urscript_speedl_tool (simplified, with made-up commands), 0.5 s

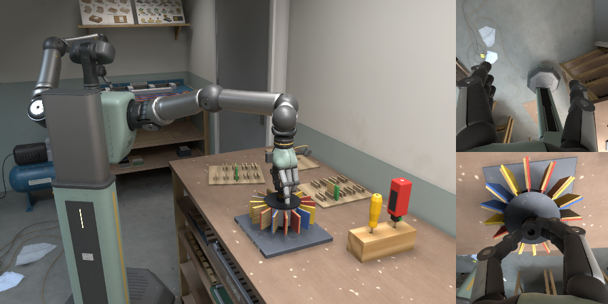R 165 523 1060, 0 100 1, 37 1 -93, 28, tips 0 -24 145, 23 15 145, 0 22 147, -23 78 145. L -724 401 2071, 0 100 1, 99 0 -12, 126, tips 0 76 145, 23 -74 147, 0 -74 147, -23 -74 147. Base. Camera 678, 0 35 94, 100 1 0

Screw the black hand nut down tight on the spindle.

right: speedl(in_tool([0.000, 0.000, 0.000, 0.00, 0.00, 0.00]), a=5)
right: rq_move(143)
right: set_thumb([0.000, -0.025, 0.000])
right: set_index([0.000, 0.043, 0.003])
right: set_middle([0.000, 0.027, 0.000])
right: set_ring([0.000, 0.039, -0.024])
left: speedl(in_tool([0.000, 0.000, 0.000, 0.00, 0.00, 0.00]), a=5)
left: rq_move(0)
left: set_thumb([0.000, 0.000, 0.000])
left: set_index([0.000, 0.000, 0.000])
left: set_middle([0.000, 0.000, 0.000])
left: set_ring([0.000, 0.000, 0.000])
set_base([0.000, 0.000, 0.000])
